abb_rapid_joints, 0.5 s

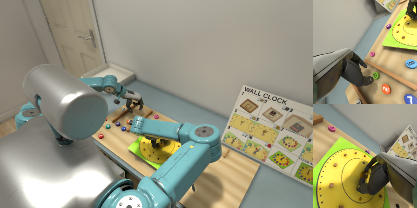R joints 100 9 -106 108 52 -95 123, 478 -9 41, 1 0 -100, 94 -33 1, 14, tips 17 26 107, 17 66 109, 7 45 63. L joints 83 59 -76 110 63 -58 30, 557 235 81, 0 0 -100, -91 42 0, 21, tips 15 -22 124, 15 -72 126, 6 -44 74. Torso joints 226. Base. Camera -9 -421 801, 58 52 -62, 64 -77 -4
T_ROB_R: MoveAbsJ [100.2,8.5,-105.8,108.0,51.5,-95.0,122.7], vmax, fine, tool0;
T_ROB_R: g_MoveTo 14.2;
T_ROB_R: Set_thumb [17.1,26.1,107.2];
T_ROB_R: Set_index [17.4,66.0,109.1];
T_ROB_R: Set_middle [6.7,44.6,62.8];
T_ROB_L: MoveAbsJ [83.4,58.9,-76.3,109.5,63.1,-57.9,29.6], vmax, fine, tool0;
T_ROB_L: g_MoveTo 20.9;
T_ROB_L: Set_thumb [15.2,-22.0,124.0];
T_ROB_L: Set_index [15.1,-71.9,125.8];
T_ROB_L: Set_middle [6.5,-43.9,74.5];
Set_torso [226.1];
Set_base [0.0,0.0,0.0];

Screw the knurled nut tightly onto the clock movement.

T_ROB_R: MoveAbsJ [108.3,24.5,-115.4,113.3,50.1,-45.9,66.7], vmax, fine, tool0;
T_ROB_R: g_MoveTo 16.6;
T_ROB_R: Set_thumb [17.1,24.0,106.6];
T_ROB_R: Set_index [17.4,68.9,107.8];
T_ROB_R: Set_middle [5.7,43.8,73.8];
T_ROB_L: MoveAbsJ [83.2,58.9,-76.5,109.3,63.1,-57.7,29.5], vmax, fine, tool0;
T_ROB_L: g_MoveTo 20.7;
T_ROB_L: Set_thumb [14.9,-21.2,124.2];
T_ROB_L: Set_index [15.4,-72.4,125.3];
T_ROB_L: Set_middle [6.5,-44.0,74.7];
Set_torso [227.6];
Set_base [-0.1,0.0,0.0];
